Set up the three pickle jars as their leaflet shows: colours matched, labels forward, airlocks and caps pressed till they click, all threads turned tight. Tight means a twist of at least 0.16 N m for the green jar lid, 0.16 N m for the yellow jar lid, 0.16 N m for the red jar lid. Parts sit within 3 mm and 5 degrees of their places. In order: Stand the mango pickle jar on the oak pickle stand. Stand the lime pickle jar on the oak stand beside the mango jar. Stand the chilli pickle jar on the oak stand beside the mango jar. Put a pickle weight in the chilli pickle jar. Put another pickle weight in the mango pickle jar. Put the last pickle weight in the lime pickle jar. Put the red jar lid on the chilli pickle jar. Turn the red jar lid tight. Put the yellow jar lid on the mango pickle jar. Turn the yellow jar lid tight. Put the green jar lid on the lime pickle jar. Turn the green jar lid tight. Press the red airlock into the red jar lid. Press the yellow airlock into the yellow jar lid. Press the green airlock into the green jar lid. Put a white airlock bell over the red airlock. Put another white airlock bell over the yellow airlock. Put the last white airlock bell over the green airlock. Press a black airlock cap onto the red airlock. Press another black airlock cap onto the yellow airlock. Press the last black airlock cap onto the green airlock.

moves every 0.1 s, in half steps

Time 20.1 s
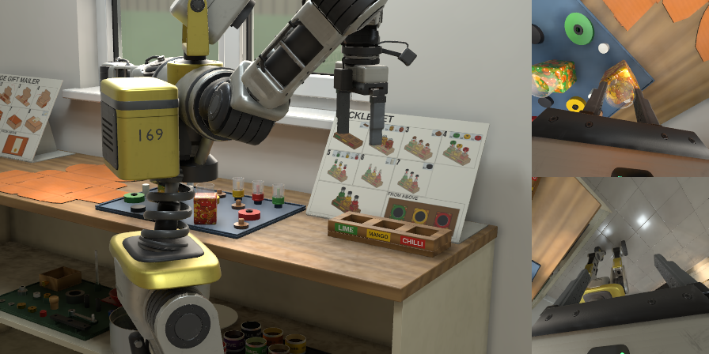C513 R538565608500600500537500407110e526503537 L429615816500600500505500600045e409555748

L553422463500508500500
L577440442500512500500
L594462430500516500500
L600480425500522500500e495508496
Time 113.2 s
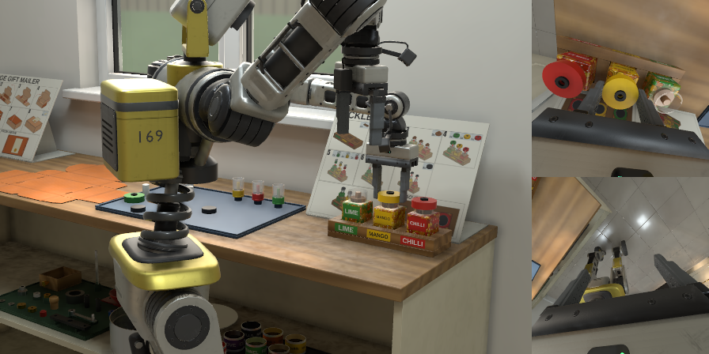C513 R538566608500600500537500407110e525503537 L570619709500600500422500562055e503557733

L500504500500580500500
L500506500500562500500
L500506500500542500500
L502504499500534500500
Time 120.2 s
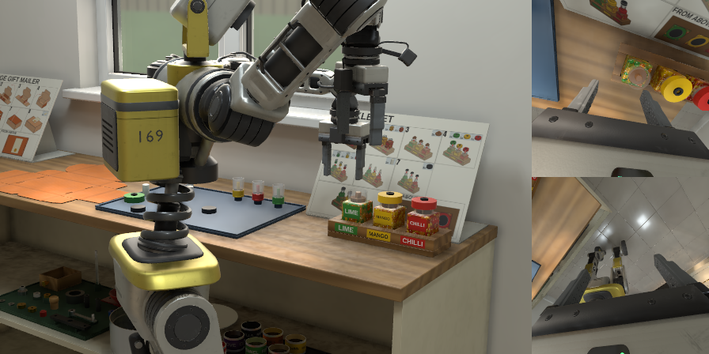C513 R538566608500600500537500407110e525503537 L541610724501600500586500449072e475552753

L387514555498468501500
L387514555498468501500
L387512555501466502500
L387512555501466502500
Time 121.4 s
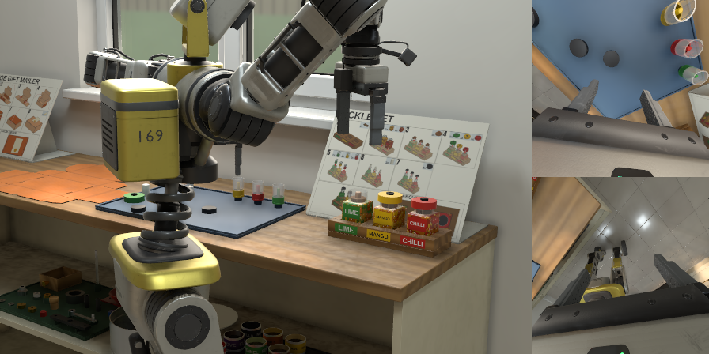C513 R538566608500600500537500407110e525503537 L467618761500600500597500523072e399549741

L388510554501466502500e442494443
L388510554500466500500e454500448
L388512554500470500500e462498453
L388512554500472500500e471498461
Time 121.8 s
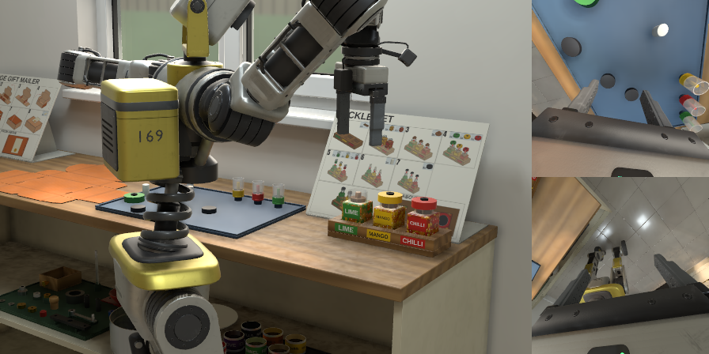C513 R538566608500600500537500407110e525503537 L443620773500600500589500546072e388548730

L388512554501476502500e478504469
L388516554501482502500
L394520551500488500500
L407522546500492500500
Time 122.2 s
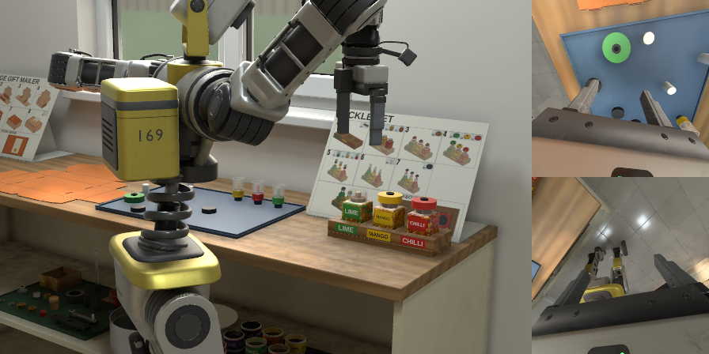C513 R538566608500600500537500407110e526503537 L419624785501600500581500559072e384549725

L429524533501496502500
L459524521
L483518510
L495510503
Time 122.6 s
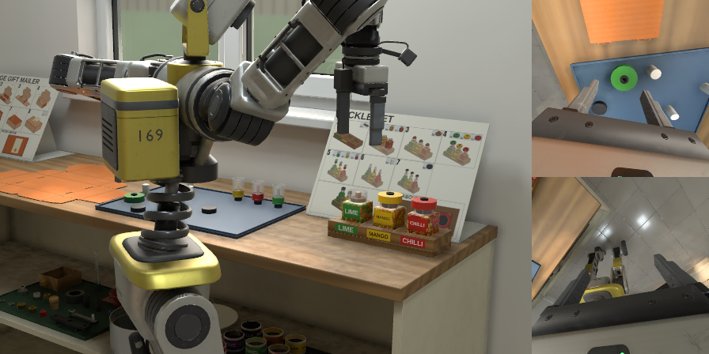C513 R538566608500600500537500407110e526503537 L408628790500600500580500560072e385550726

hold
hold
hold
L505510504e504510507
L508524509e510518513
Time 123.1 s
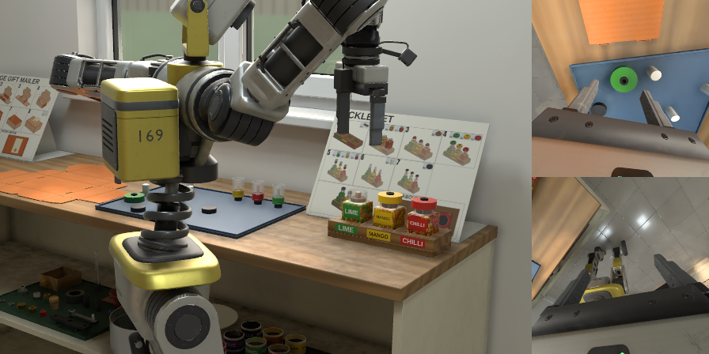C513 R538566608500600500537500407110e525503537 L408630791500600500580500560072e385551727

L505544509
L503556505
L501550502
L500534500
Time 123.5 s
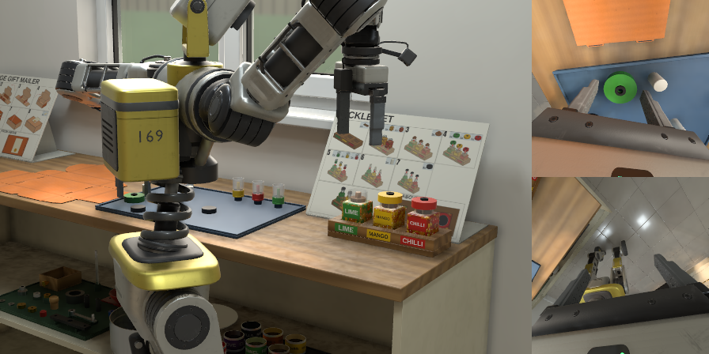C513 R538566608500600500537500407110e525503537 L409640792500600500580500560072e388555730

L500516500
L500504500
hold
L500500500500500500477
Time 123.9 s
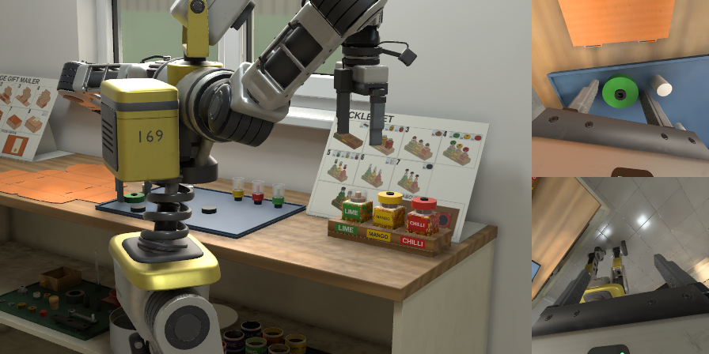C513 R538566608500600500537500407110e525503537 L409642792500600500580500560072e389555731

hold
hold
hold
hold
L500500500500500500493
L500500500500500500504
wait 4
L500484500
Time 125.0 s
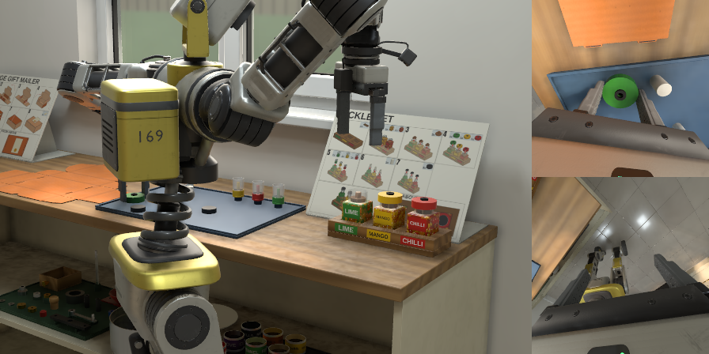C513 R538566608500600500537500407110e525503537 L409642792500600500580500560055e389555731

L503468498
L519462489500498500500e489488485
L541460479500494500500e489486488
Re498502501 L573462467500482500500e494484494
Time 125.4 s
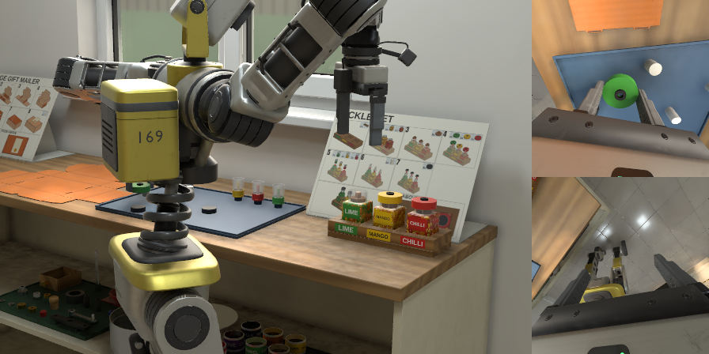C513 R538566608500600500537500407110e525503537 L416634789500600501578500563055e387552728

L598466453497470499500e498488501
L611470448499454498500e506490510
L612476446500438500500e514496520
L611478448500426500500e519500529
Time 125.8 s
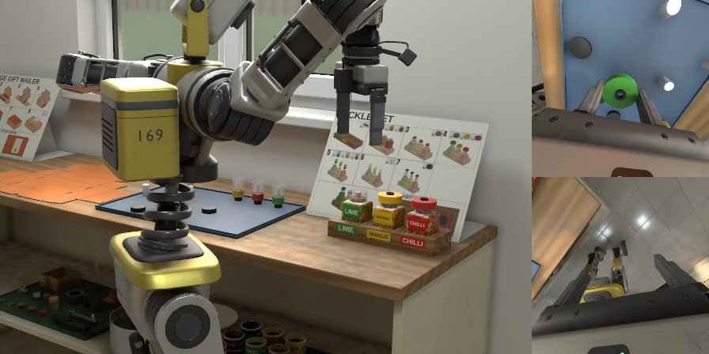C513 R538566608500600500537500407110e525503537 L439627777499600500548500588055e388550730

L607480450499418498500e527504535
L604480452499414498500e533504538
L601480452499412498500e541504543
L600480453500412500500e550506547
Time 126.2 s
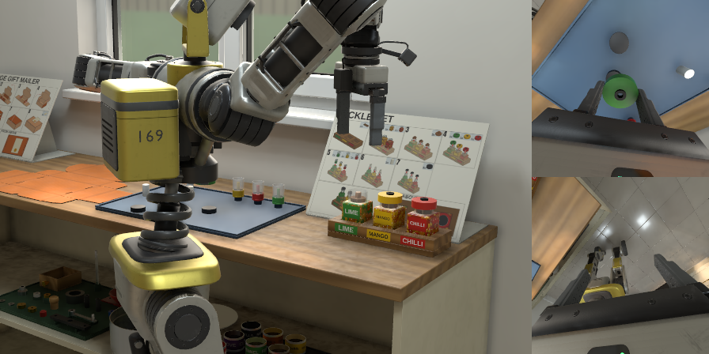C513 R538566608500600500537500407110e525503537 L462623766500600500487500599055e396551738

L600480453500414500500e558506550
L600482453500414500500e568504551
L601482454499412498500
L602480453499412498500
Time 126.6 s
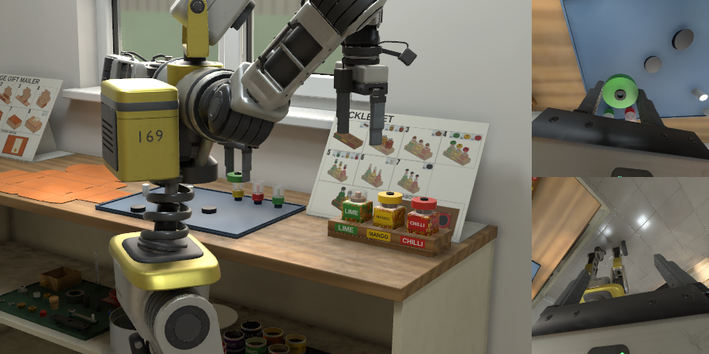C513 R538566608500600500537500407110e525503537 L484618756500600500430500571055e410552749

L601480452500414500500
L600480453500414500500
L600480453500414500500
L600482453500414500500
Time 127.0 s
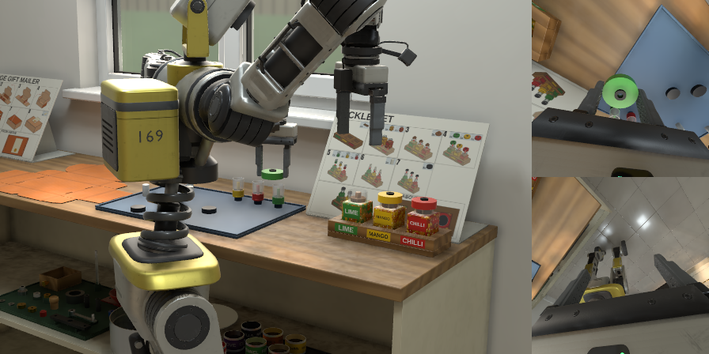C513 R538566608500600500537500407110e525503537 L506614745499600500401499515055e432551757

Re500500500 L601482452499414498500e611488513
L606480451499414498500
L609476449500420500500
L612478446500432500500
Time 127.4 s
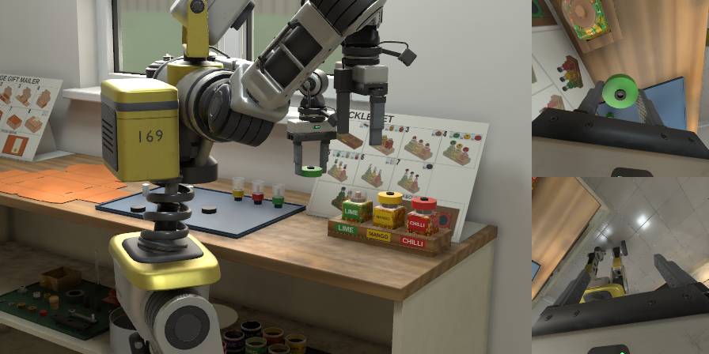C513 R538566608500600500537500407110e525503537 L529609733499600500410499456055e458549758

L613480447502446499500
L605486450502462499500
L592494455499478498500
L566504470499490498500
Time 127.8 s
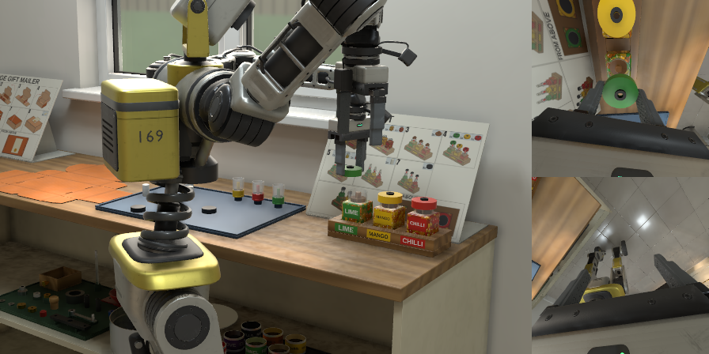C513 R539566608500600500537500407110e525503537 L550607723499600500424499435055e482548750

L537510484
L515508494
hold
hold
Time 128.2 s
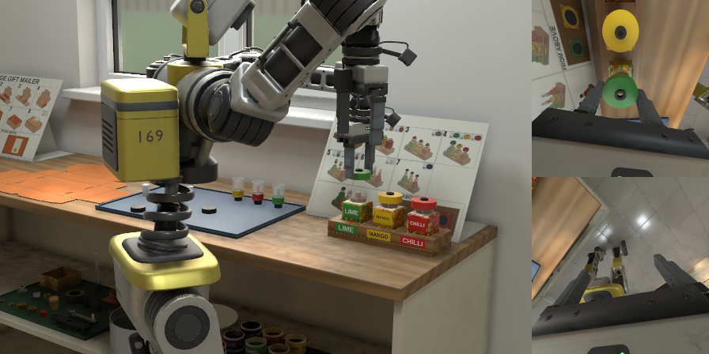C513 R538566608500600500537500407110e525503537 L553608721500600500424500435055e486549747

L498510501
L499518498
L499528498
L500530500
